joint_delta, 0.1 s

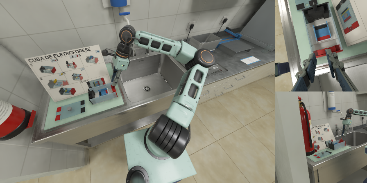R joints 50 79 110 116 120 -81 -27, 413 169 145, -5 41 -91, 99 12 0, 27. Torso joints 354. Base. Camera -9 117 582, 57 -14 -81, -24 -97 0

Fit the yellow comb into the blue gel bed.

R507524491477494510472513 B500500500
